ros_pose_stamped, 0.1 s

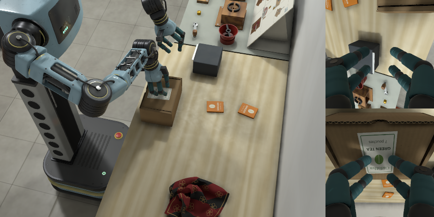R 449 0 116, 25 1 -97, -2 100 0, 26, tips 19 -21 132, 19 22 131, -19 21 131, -19 -21 131. L 460 175 185, 37 1 -93, -93 -2 -37, 33, tips 18 25 131, 19 -24 131, -19 -25 131, -19 25 131. Base. Camera 745 -934 1311, -18 57 -80, 97 26 -4
right_pose: {position: {x: 0.4485, y: -0.0003, z: 0.1158}, orientation: {x: -0.012, y: 0.992, z: 0.001, w: 0.126}}
right_gripper: {position: 0.0264}
right_thumb: {thumb_x: 0.0185, thumb_y: -0.0210, thumb_z: 0.1316}
right_index: {index_x: 0.0186, index_y: 0.0216, index_z: 0.1312}
right_middle: {middle_x: -0.0186, middle_y: 0.0207, middle_z: 0.1313}
right_ring: {ring_x: -0.0186, ring_y: -0.0211, ring_z: 0.1309}
left_pose: {position: {x: 0.4602, y: 0.1747, z: 0.1855}, orientation: {x: -0.702, y: 0.687, z: -0.132, w: 0.135}}
left_gripper: {position: 0.0327}
left_thumb: {thumb_x: 0.0182, thumb_y: 0.0246, thumb_z: 0.1315}
left_index: {index_x: 0.0186, index_y: -0.0243, index_z: 0.1308}
left_middle: {middle_x: -0.0186, middle_y: -0.0247, middle_z: 0.1311}
left_ring: {ring_x: -0.0186, ring_y: 0.0245, ring_z: 0.1311}
base: {forward: 0.0000, left: 0.0000, turn_left: 0.000}

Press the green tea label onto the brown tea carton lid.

right_pose: {position: {x: 0.4296, y: -0.0006, z: 0.1105}, orientation: {x: -0.013, y: 0.990, z: 0.002, w: 0.142}}
right_gripper: {position: 0.0262}
right_thumb: {thumb_x: 0.0180, thumb_y: -0.0207, thumb_z: 0.1308}
right_index: {index_x: 0.0186, index_y: 0.0212, index_z: 0.1308}
right_middle: {middle_x: -0.0186, middle_y: 0.0208, middle_z: 0.1312}
right_ring: {ring_x: -0.0186, ring_y: -0.0207, ring_z: 0.1308}
left_pose: {position: {x: 0.4597, y: 0.1746, z: 0.1852}, orientation: {x: -0.702, y: 0.686, z: -0.132, w: 0.136}}
left_gripper: {position: 0.0322}
left_index: {index_x: 0.0186, index_y: -0.0234, index_z: 0.1308}
left_middle: {middle_x: -0.0186, middle_y: -0.0239, middle_z: 0.1311}
left_ring: {ring_x: -0.0186, ring_y: 0.0242, ring_z: 0.1310}
base: {forward: -0.0001, left: 0.0000, turn_left: 0.000}
